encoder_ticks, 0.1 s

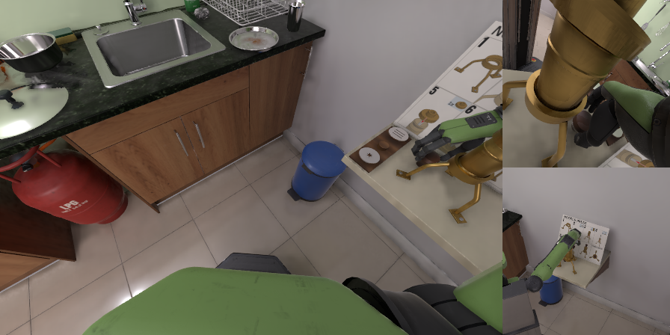R joints -53 127 60 79 53, 458 -472 43, 0 1 -100, 6 100 1, 52, tips 15 14 124, 24 81 125, 6 81 125, -10 40 65. Torso joints 481. Base. Camera 119 4 462, 53 4 -84, 7 -100 0
1443,3487,2726,2950,2647,52,15,14,124,24,81,125,6,81,125,-10,40,65,481,0,0,2048

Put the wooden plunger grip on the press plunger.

1440,3483,2733,2934,2651,53,15,12,124,24,82,126,6,81,125,-10,41,66,481,0,0,2048
